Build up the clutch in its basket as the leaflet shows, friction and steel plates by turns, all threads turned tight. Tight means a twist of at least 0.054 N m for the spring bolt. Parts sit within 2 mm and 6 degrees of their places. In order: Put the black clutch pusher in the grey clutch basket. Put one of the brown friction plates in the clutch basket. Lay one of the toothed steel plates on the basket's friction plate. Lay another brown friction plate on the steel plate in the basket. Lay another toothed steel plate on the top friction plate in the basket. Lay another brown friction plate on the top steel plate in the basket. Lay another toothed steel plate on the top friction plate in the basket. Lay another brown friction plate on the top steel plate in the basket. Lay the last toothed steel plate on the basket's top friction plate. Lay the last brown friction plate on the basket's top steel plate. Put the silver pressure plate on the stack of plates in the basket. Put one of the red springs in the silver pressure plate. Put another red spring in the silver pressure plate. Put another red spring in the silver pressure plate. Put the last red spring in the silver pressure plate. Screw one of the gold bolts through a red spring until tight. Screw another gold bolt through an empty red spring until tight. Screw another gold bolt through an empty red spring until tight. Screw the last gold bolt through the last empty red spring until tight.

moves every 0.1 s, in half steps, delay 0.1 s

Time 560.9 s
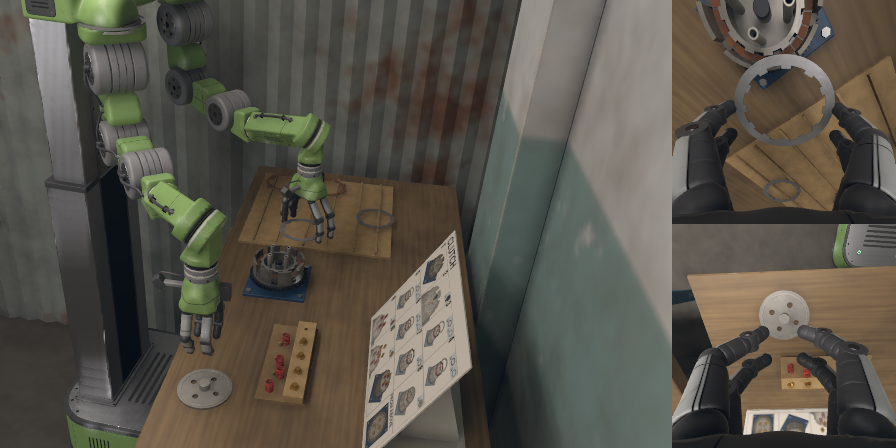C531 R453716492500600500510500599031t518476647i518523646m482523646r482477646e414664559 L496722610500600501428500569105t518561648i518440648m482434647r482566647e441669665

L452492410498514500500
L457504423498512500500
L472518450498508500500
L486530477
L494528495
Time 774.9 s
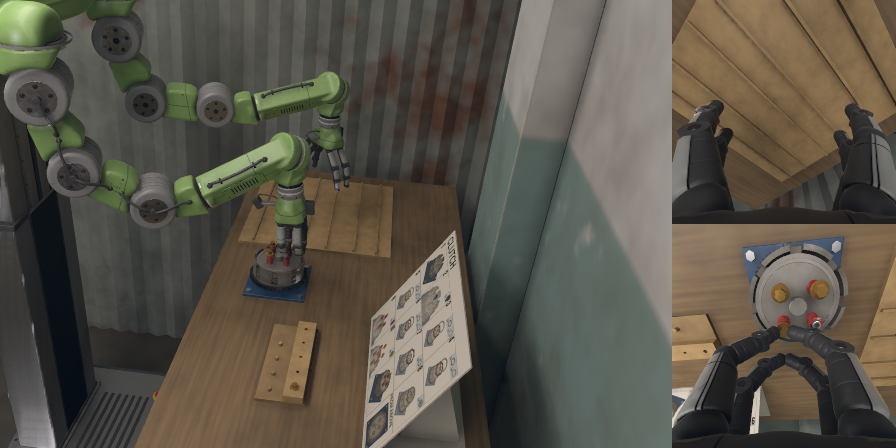C531 R491721580509600498525500597006t518489647i518511646m482506646r482495646e414683564 L508716675500600500436500576126t518576646i518424646m482429647r482572647e432665661

R487500487500608500500
R485500489498606500500
R483500491498606500500
R483500493500602500500
R486500497500586500500
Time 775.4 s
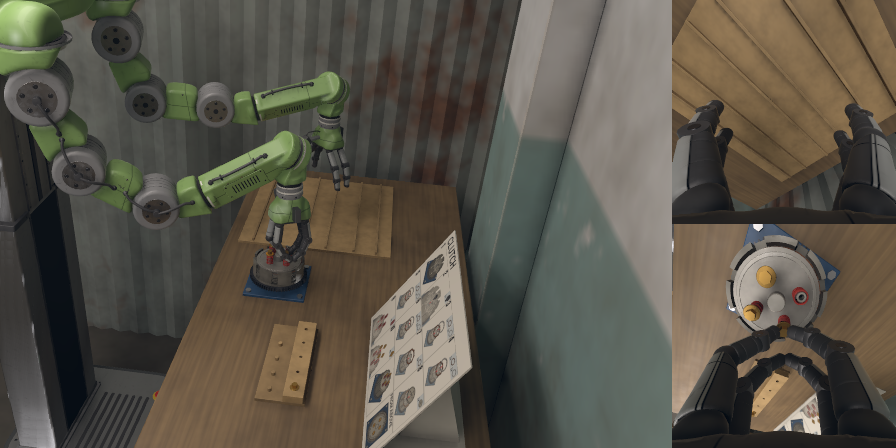C531 R488721577503600491595500532006t519489647i518511646m482506646r482495646e415684564 L508716675500600500436500576126t518576646i518424646m482429647r482572647e432665661

R488500497500562500500
R492500499500532500500
hold
R498500498500500502500
hold
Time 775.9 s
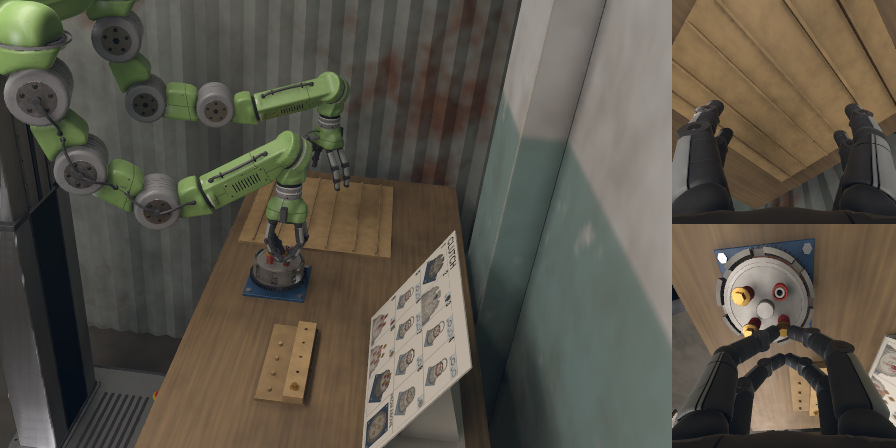C531 R486721577499600490599499484006t519489647i518511646m482506646r482495646e416684565 L508716675500600500436500576126t518576646i518424646m482429647r482572647e432665661

Re494476497
hold
hold
R498500498500490500500t500507497i500490496m500491496r500509496
R500500498500476500500t500502499i500496499m500497499r500503499
R504498500500452500500t500499500i500501500m500501500r500499500
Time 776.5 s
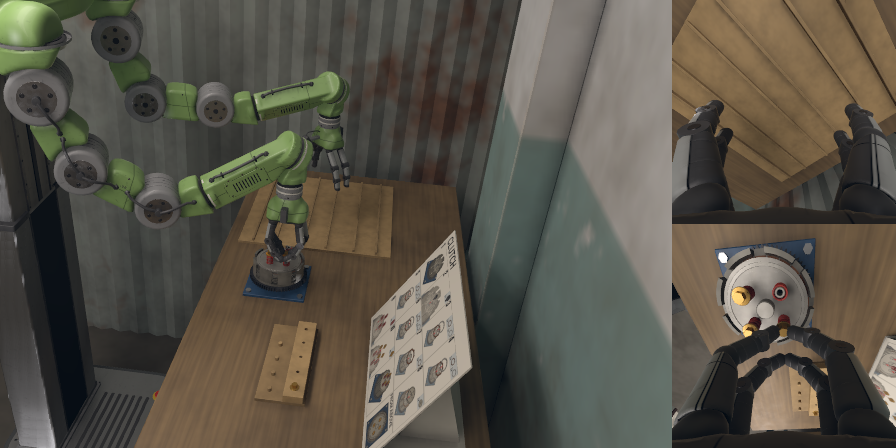C531 R486721577499600490599500486006t519489647i518511646m482506646r482495646e416684565 L508716675500600500436500576126t518576646i518424646m482429647r482572647e432665661

R506498499500430500500t500499500m500501500r500499500
R508498501500408500500t500498500i500502500m500502500r500498500
R510498503500394500500t500497500i500502500m500502500r500498500
R511498507500386500500t500496500i500504500m500504500r500496500
R509498509500388500500t500498500
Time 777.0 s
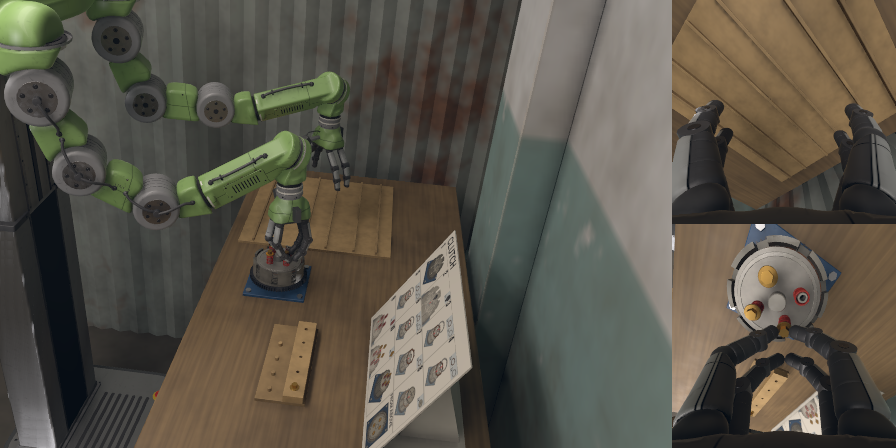C531 R489721578505600492585500552012t519486647i518514647m482509646r482492646e415684564 L508716675500600500436500576126t518576646i518424646m482429647r482572647e432665661

R505498512500388500500m500505500r500495500
R503496514502388500500i500499500r500495500
R499498514502388500500i500499500m500503500
R497498512502388498500r500497500
R493498513500388498500
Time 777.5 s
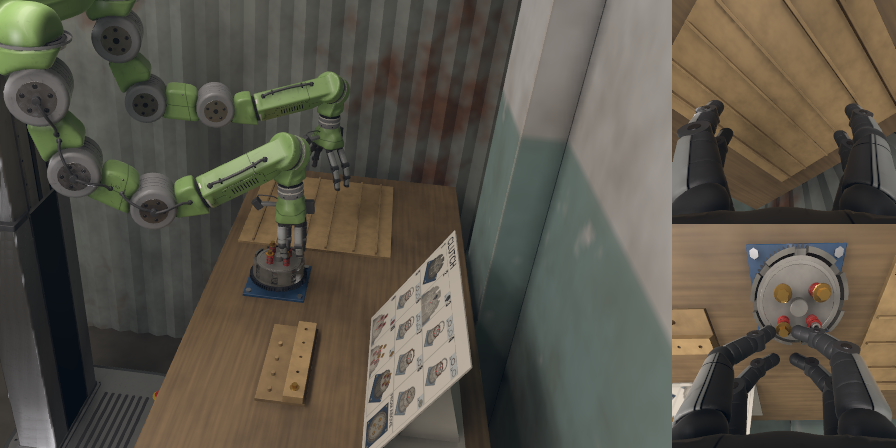C531 R491721582509600500498500600016t519484647i518516647m482514646r482486646e414683563 L508716675500600500436500576126t518576646i518424646m482429647r482572647e432665661

R491498511500388500500
R487498511500388500500
R485498507500388500500
R482500506500388500500
R484498501500388500500
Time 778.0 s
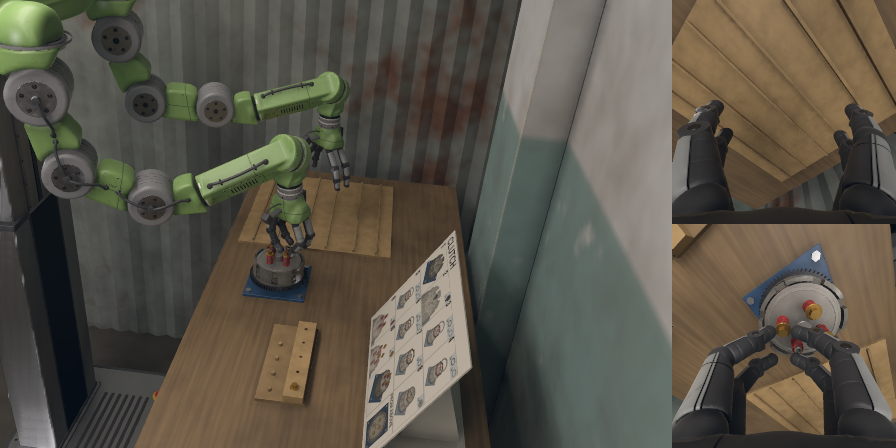C531 R489721585505600508413500548016t519484647i518516647m482515646r482485646e414680563 L508716675500600500436500576126t518576646i518424646m482429647r482572647e432665661

R484500497500386500500
R484502495502390500500
R486500495502410500500
R488498495500436500500
R492498497500466500500
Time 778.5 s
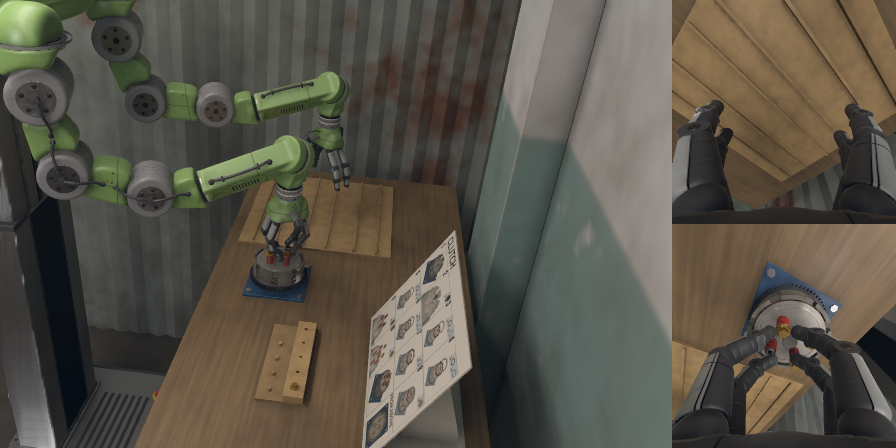C531 R485721585495599509411500455016t519484647i518516647m482515646r482485646e414675562 L508716675500600500436500576126t518576646i518424646m482429647r482572647e432665661

R496498498500488500500
hold
hold
R498500498t500506499i500495500m500496500r500504500
hold
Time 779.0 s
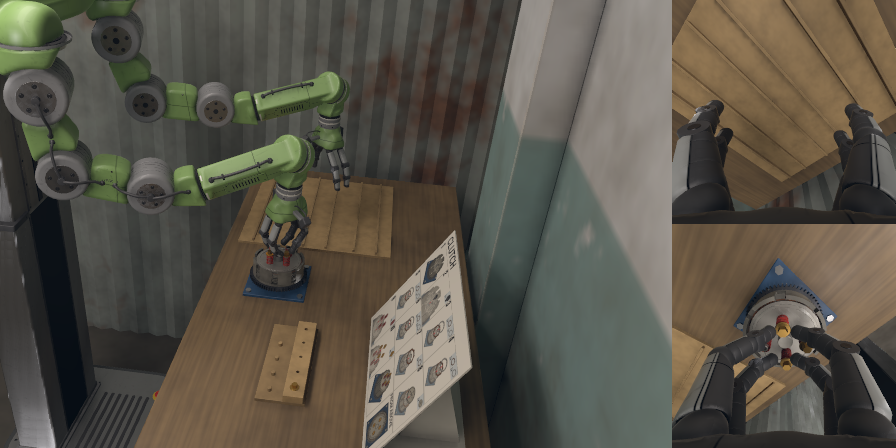C531 R484721585494600508419500441015t519484647i518516647m482515646r482485646e414674563 L508716675500600500436500576126t518576646i518424646m482429647r482572647e432665661

Rt500503500i500495500m500496500r500504500
Rt500499500i500499500m500496500r500505500
Rm500496500
Rm500496500r500505500
Rm500496500r500505500
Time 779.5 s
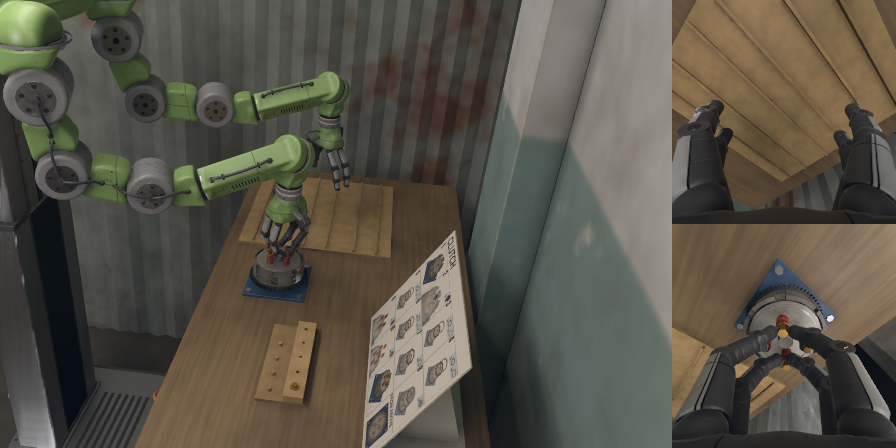C531 R484721585494600508419500442011t519486647i518512647m482509646r482491646e414674563 L508716675500600500436500576126t518576646i518424646m482429647r482572647e432665661

Rt500502500i500498500m500499500r500501500
Rt500505498i500493497m500495497r500505497
Rt500507497i500490496m500493496r500507496
R500500500500510500500
R502498500500526500500t500507498i500490497m500493497r500507497
R504498502500552500500t500507498i500489496m500491497r500509497
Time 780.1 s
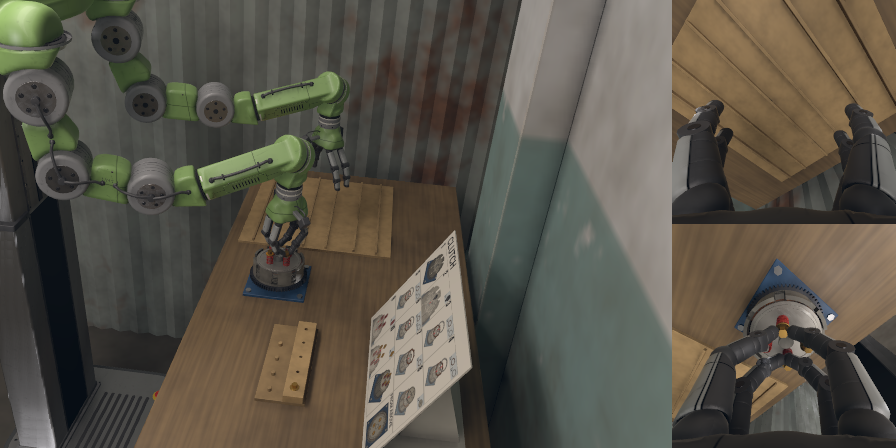C531 R484721585494600508416500446007t519488646i518511646m482506645r482494646e414674563 L508716675500600500436500576126t518576646i518424646m482429647r482572647e432665661

R508500501500582498500t500508497i500488495m500490496r500510496
R510500501500600498500t500508497i500486494m500489495r500511495
R512500499500606500500
R512500497502606500500
R511500493500606500500
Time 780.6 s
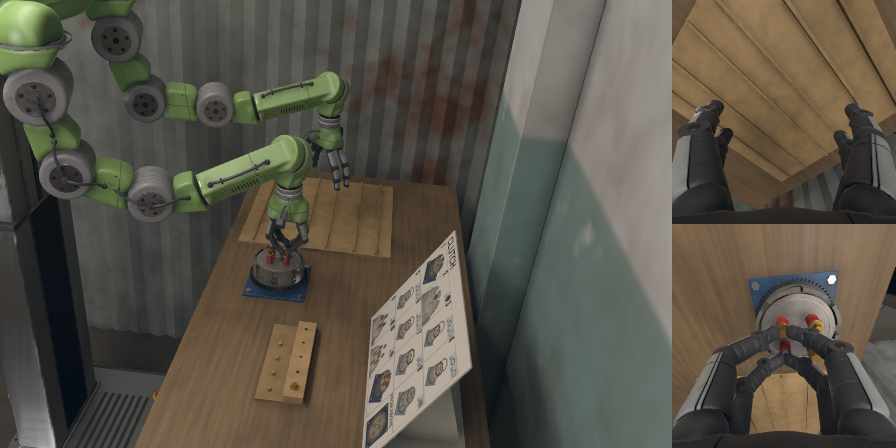C531 R488721585502600509403500524006t519489646i518510646m482506646r482494646e414679563 L508716675500600500436500576126t518576646i518424646m482429647r482572647e432665661

R511500491500606500500
R509500487500608498500
R507500485500608498500
R505500484500606500500
R503500484500606500500
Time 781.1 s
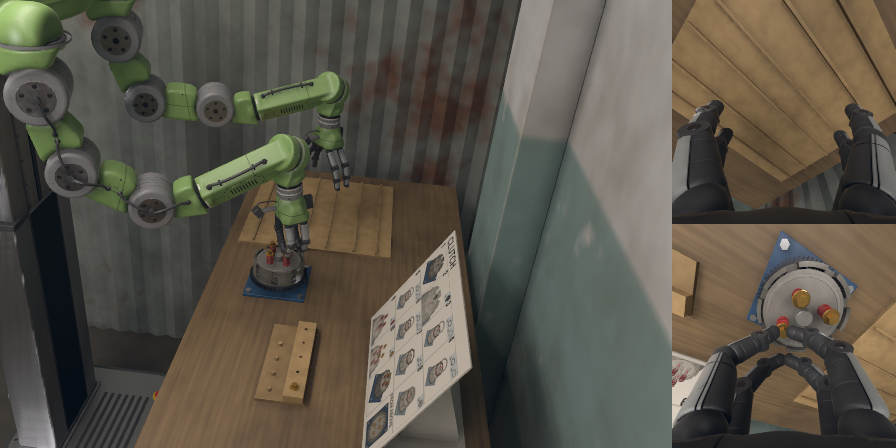C531 R491721583509600503467500594006t519489646i518510646m482506646r482494646e414683563 L507716675500600500436500576126t518576646i518424646m482429647r482572647e432665661

R498500482500606500500
R494500482500606500500
R492500483498606500500
R491500485498608500500
R487500485500606500500
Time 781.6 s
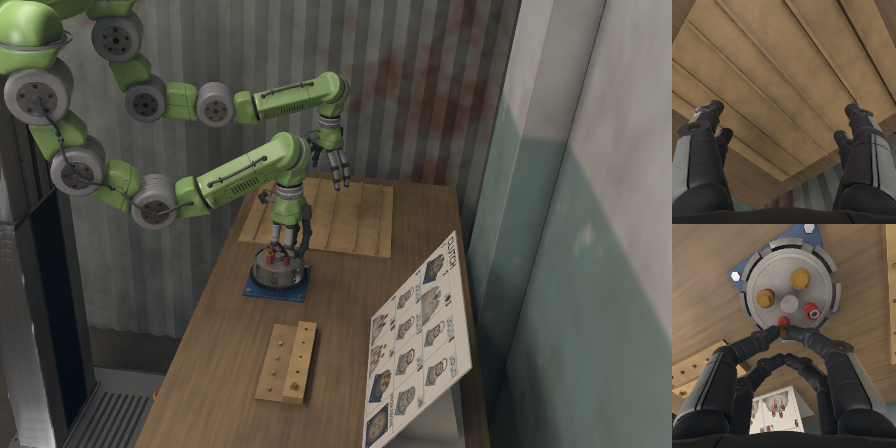C531 R490721579507600494560500580006t519489646i518510646m482506646r482494646e415684564 L508716675500600500436500576126t518576646i518424646m482429647r482572647e432664661

R485500487500606500500
R483500491498608500500
R483500493498596500500
R486500495500574500500
R490500497500546500500
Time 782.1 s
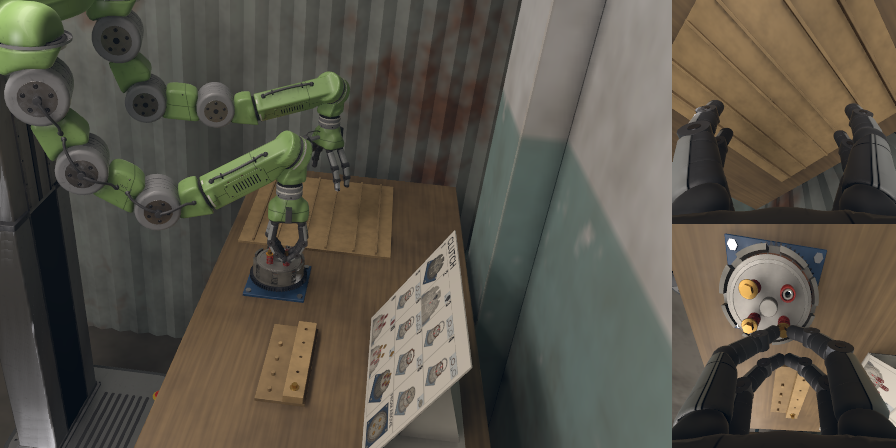C531 R487721577500600490600500499006t519489646i518511646m482506646r482494646e416685565 L508716675500600500436500576126t518576646i518424646m482429647r482572647e432665661

R494500497500520500500
Re498474500
Re498474500
hold
R496500496500494502500t500504498i500493497m500494497r500506497
R498500496500484502500t500501500i500500501m500499500r500501500
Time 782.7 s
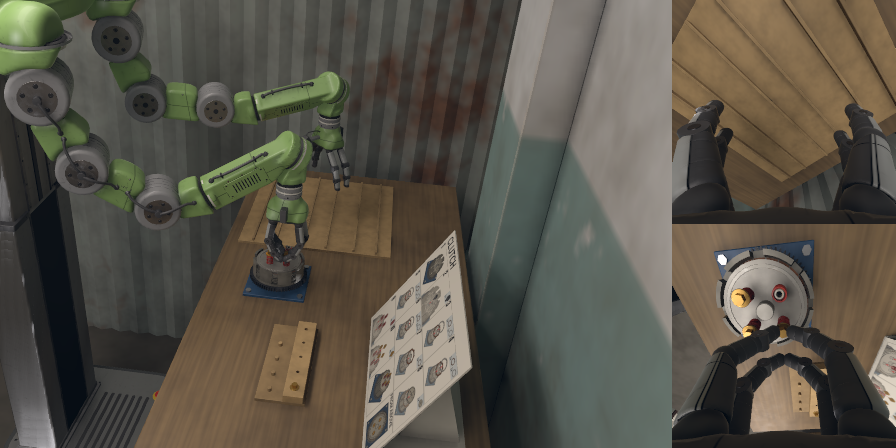C531 R486721577499600491599499484006t519489646i518510646m482506646r482494646e416685564 L508716675500600500436500576126t518576646i518424646m482429647r482572647e432665661

R500500496500466500500t500499500i500501500m500501500r500499500
R504498498500442500500t500498500i500502500m500502500r500498500
R508498499498416500500t500498500i500502500m500502500r500498500
R510498503500398500500t500497500i500502500m500503500r500497500
R511498507500390500500i500503500m500503500r500497500
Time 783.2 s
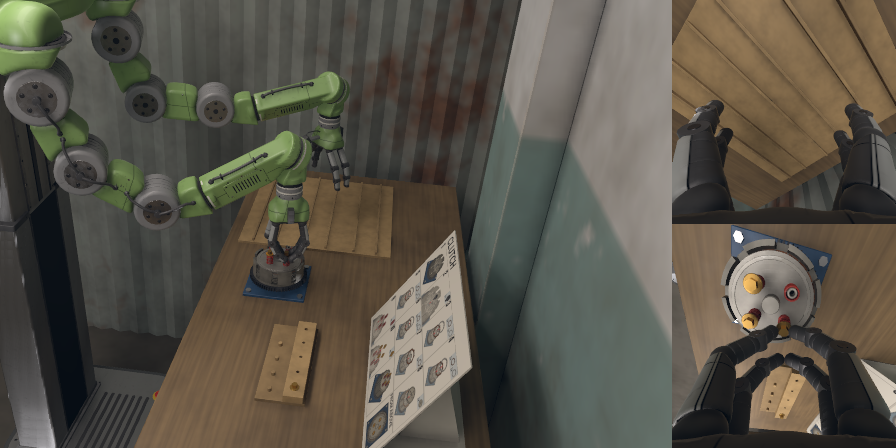C531 R488721577502600491597500525011t519487647i518513647m482508646r482492646e416684564 L508716675500600500436500576126t518576646i518424646m482429647r482572647e432665661

R509498509500388500500t500499500
R505498512500388500500i500501500m500504500r500495500
R503498512500388500500m500504500
R501498512500388500500
R499498512502386500500m500503501r500498501
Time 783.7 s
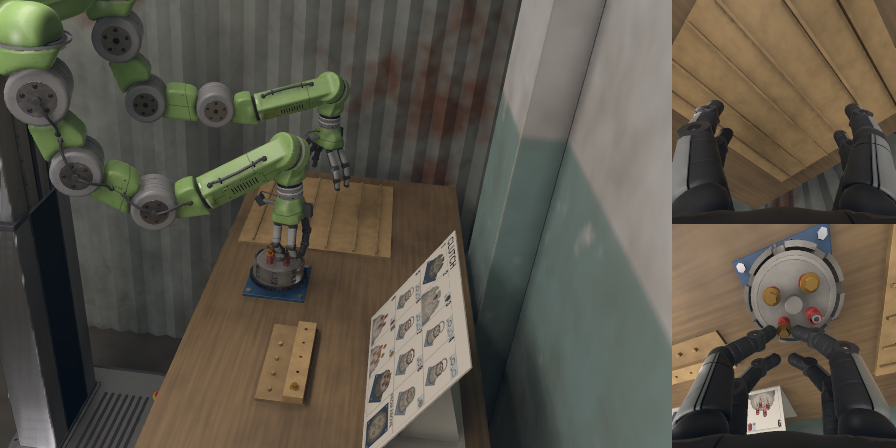C531 R491721580509600497528501596015t519485647i518516647m482513646r482487646e414684564 L508716675500600500436500576126t518576646i518424646m482429647r482572647e432665661

R495498512502388500500t499500500
R493498513500388500500
R489500511500388500500r500499500
R487498509502388500500
R484498505502388498500
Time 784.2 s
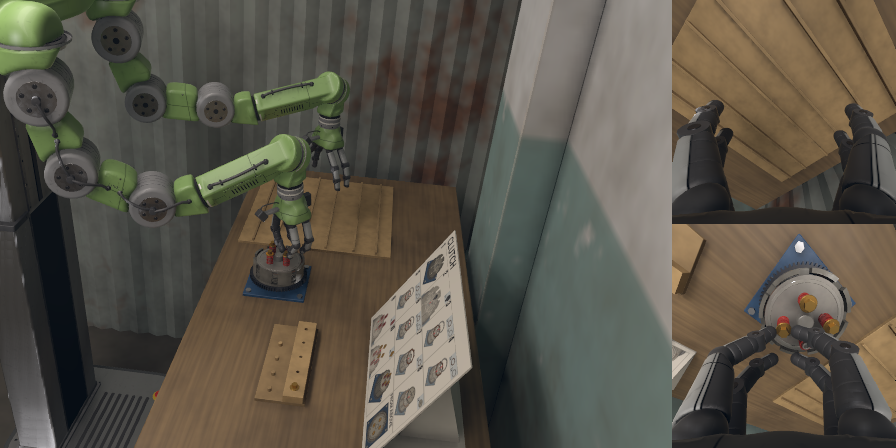C531 R490721584506600506431500573015t518485647i518516647m482515647r482485647e414682563 L508716675500600500436500576126t518576646i518424646m482429647r482572647e432665661

R482498504500388498500
R482500500500388500500
R482500498500386500500
R484502495500400500500
R488500495500422500500
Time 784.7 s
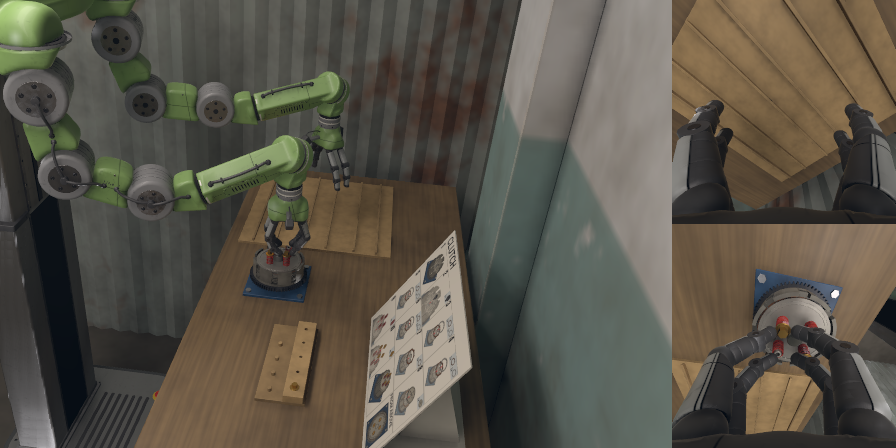C531 R486721585498600509403500477015t518485647i518516647m482515647r482484647e414677562 L508716675500600500436500576126t518576646i518424646m482429647r482572647e432665661

R492498495500450500500
R496498496500478500500
hold
hold
Rt500503500i500496500m500497500r500504500
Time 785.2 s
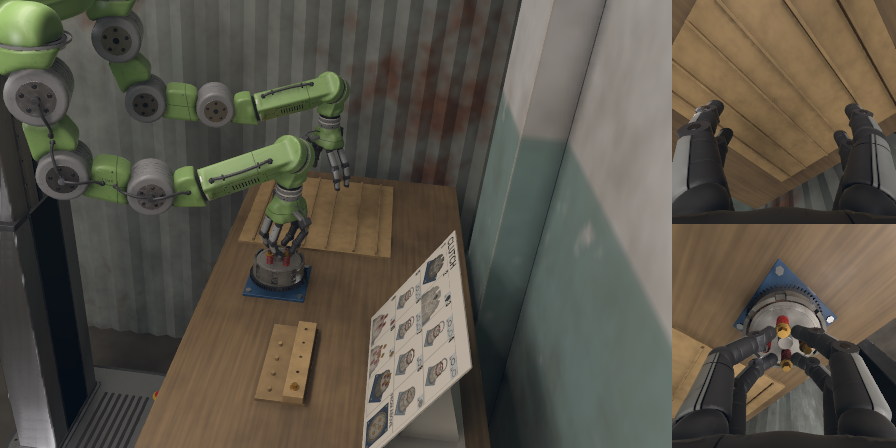C531 R484721585494600508419500441015t518485647i518516647m482515647r482484647e414674563 L508716675500600500436500576126t518576646i518424646m482429647r482572647e432665661

Rt500505500i500494500m500494500r500506500
Rt500505500i500494500
Rt500500499i500499500m500494500r500506500
Ri500499499m500494499r500506499
Rm500494500r500506500
Rt500506499i500492498m500496498r500504498
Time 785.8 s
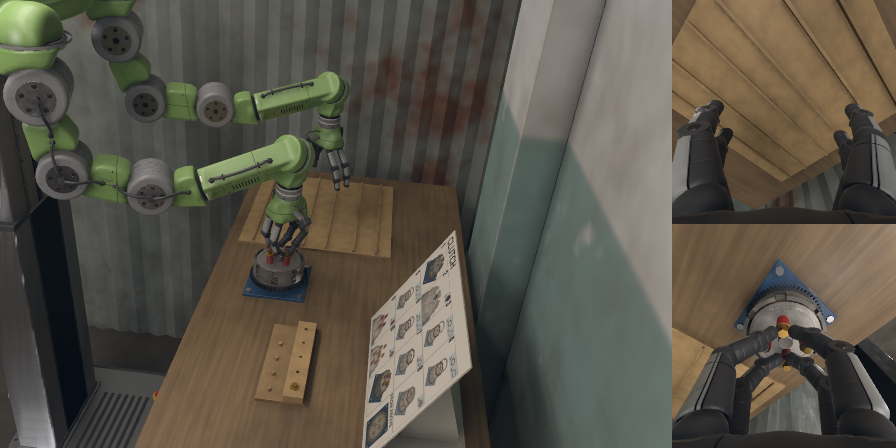C531 R484721585494600508419500441011t518486647i518513647m482508647r482492647e414674563 L508716675500600500436500576126t518576646i518424646m482429647r482572647e432665661

Rt500509498i500489496m500493496r500507496
R498498500500502500500
R498500500500518500500i500490496m500493496r500507496
R502500502502538500500t500508497i500488495m500492496r500508496
R506500501502568500500t500509496i500487494m500490495r500510495
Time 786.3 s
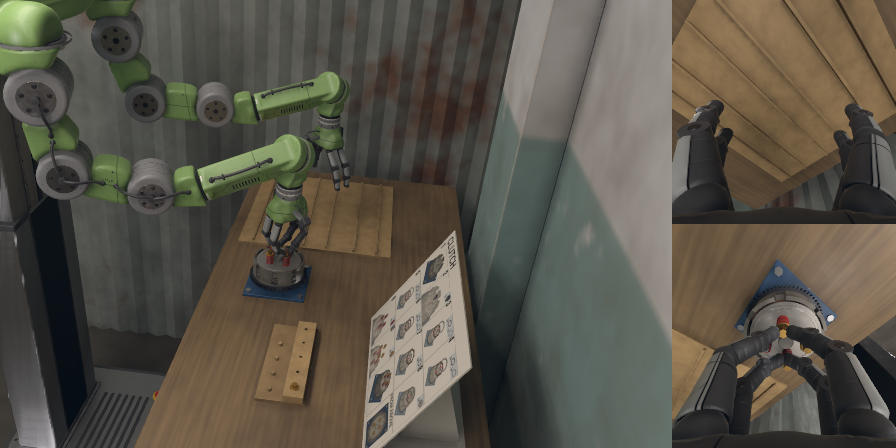C531 R484721585495600508416500445006t518489647i518510647m482506646r482494646e414675563 L508716675500600500436500576126t518576646i518424646m482429647r482572647e432665661

R508500501500592500500t500510496i500486494m500489495r500511495
R512500501500604500500
R512500497500608500500
R511500493500608500500
R511500491500608498500
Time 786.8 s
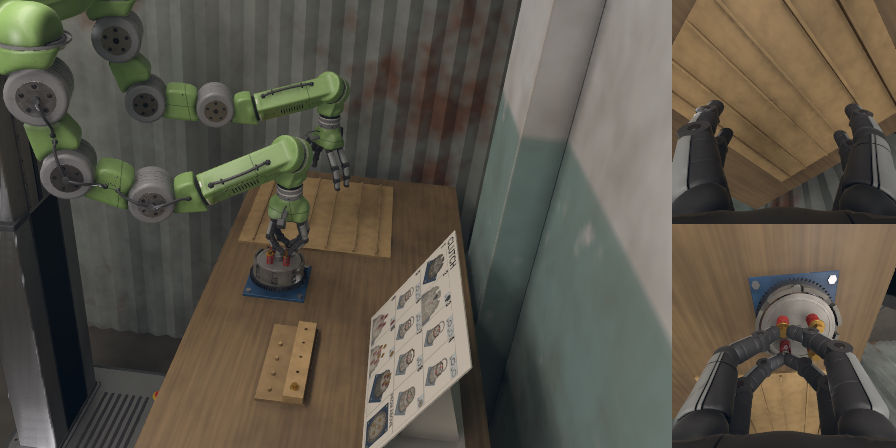C531 R488721586502600509403500523005t518489647i518510647m482506645r482494645e414680563 L508716675500600500436500576126t518576646i518424646m482429647r482572647e432665661

R509500489500608498500
R507500487500606500500
R505500486500606500500
R503500484500608500500
R498500482500608498500
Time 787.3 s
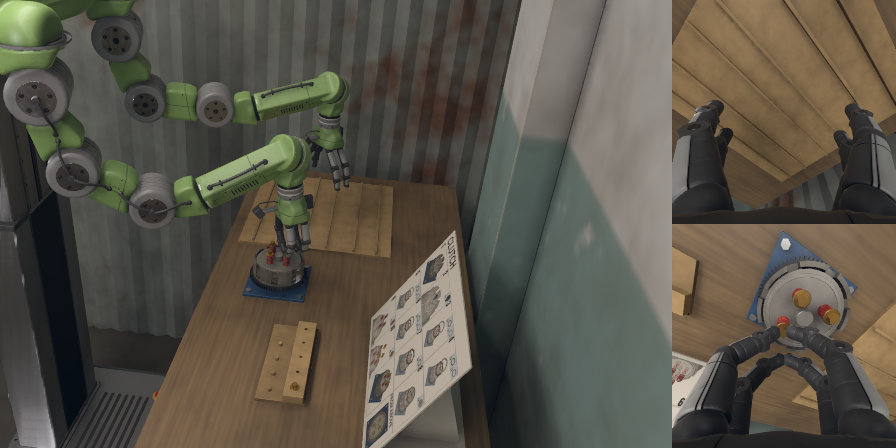C531 R491721583509600503466500594005t518489647i518510647m482506645r482494645e414683563 L508716675500600500436500576126t518576646i518424646m482429647r482572647e432665661

R496500482498608498500
R492502483498606500500
R491502485500606500500
R489502487500606500500
R485500487500606500500
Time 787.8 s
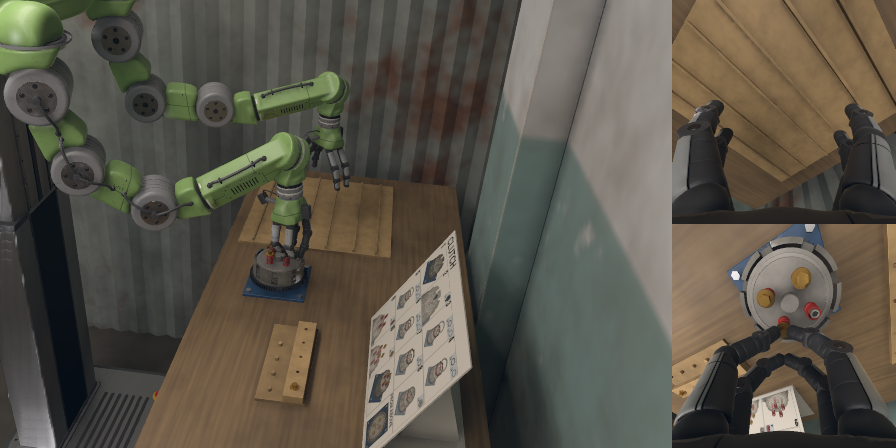C531 R490721579508600494560500580005t518489647i518510647m482506645r482494645e415685564 L508716675500600500436500576126t518576646i518424646m482429647r482572647e432665661

R485500491500606500500
R483502493498604502500
R486500495498586502500
R488500497500562500500
R492500497500532500500
